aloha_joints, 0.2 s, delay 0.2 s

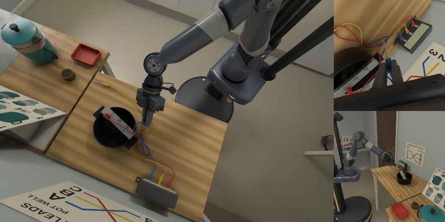R joints 26 37 83 56 46 -50, 625 -127 179, 63 36 -69, 3 88 48, 13. Torso joints 498. Base. Camera 696 -11 751, -27 -14 -95, -67 74 7
[0.454, 0.638, 1.445, 0.985, 0.803, -0.868, 0.11, 0.498, 0.000, 0.000, 0.000]

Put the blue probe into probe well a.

[0.475, 0.627, 1.454, 1.138, 0.572, -1.408, 0.00, 0.498, 0.000, 0.000, 0.000]
